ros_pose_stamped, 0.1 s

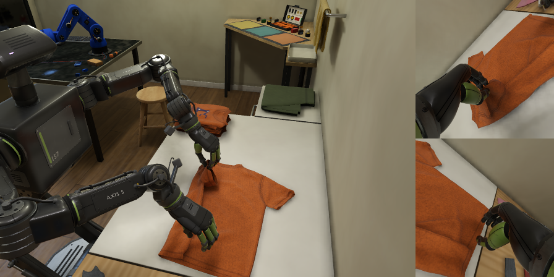R 598 -147 94, 0 -1 -100, 100 -5 0, 35, tips 15 22 124, 21 72 125, 4 72 125, -13 73 122, -28 75 109. L 541 144 103, -1 0 -100, -99 17 1, 0, tips 17 -45 122, 22 -59 125, 4 -56 125, -13 -53 122, -28 -54 110. Base. Camera 771 -657 776, -22 80 -56, 97 26 -2
right_pose: {position: {x: 0.5982, y: -0.1473, z: 0.0940}, orientation: {x: 0.724, y: 0.689, z: -0.002, w: 0.002}}
right_gripper: {position: 0.0353}
right_thumb: {thumb_x: 0.0147, thumb_y: 0.0218, thumb_z: 0.1241}
right_index: {index_x: 0.0210, index_y: 0.0719, index_z: 0.1252}
right_middle: {middle_x: 0.0040, middle_y: 0.0723, middle_z: 0.1250}
right_ring: {ring_x: -0.0128, ring_y: 0.0729, ring_z: 0.1215}
right_little: {little_x: -0.0277, little_y: 0.0746, little_z: 0.1092}
left_pose: {position: {x: 0.5409, y: 0.1443, z: 0.1030}, orientation: {x: 0.644, y: -0.765, z: -0.003, w: 0.006}}
left_gripper: {position: 0.0000}
left_thumb: {thumb_x: 0.0165, thumb_y: -0.0450, thumb_z: 0.1216}
left_index: {index_x: 0.0215, index_y: -0.0586, index_z: 0.1252}
left_middle: {middle_x: 0.0038, middle_y: -0.0562, middle_z: 0.1246}
left_ring: {ring_x: -0.0127, ring_y: -0.0528, ring_z: 0.1219}
left_little: {little_x: -0.0279, little_y: -0.0543, little_z: 0.1095}
base: {forward: 0.0000, left: 0.0000, turn_left: 0.000}

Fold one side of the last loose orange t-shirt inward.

right_pose: {position: {x: 0.5981, y: -0.1476, z: 0.0939}, orientation: {x: 0.724, y: 0.689, z: -0.002, w: 0.002}}
right_gripper: {position: 0.0355}
right_thumb: {thumb_x: 0.0148, thumb_y: 0.0216, thumb_z: 0.1242}
right_index: {index_x: 0.0210, index_y: 0.0713, index_z: 0.1252}
right_ring: {ring_x: -0.0128, ring_y: 0.0722, ring_z: 0.1215}
right_little: {little_x: -0.0276, little_y: 0.0740, little_z: 0.1092}
left_pose: {position: {x: 0.5588, y: 0.1436, z: 0.0899}, orientation: {x: 0.644, y: -0.765, z: -0.002, w: 0.005}}
left_gripper: {position: 0.0002}
left_thumb: {thumb_x: 0.0171, thumb_y: -0.0555, thumb_z: 0.1174}
left_index: {index_x: 0.0203, index_y: -0.0485, index_z: 0.1218}
left_middle: {middle_x: 0.0041, middle_y: -0.0528, middle_z: 0.1232}
left_ring: {ring_x: -0.0127, ring_y: -0.0527, ring_z: 0.1219}
base: {forward: 0.0001, left: -0.0001, turn_left: 0.000}
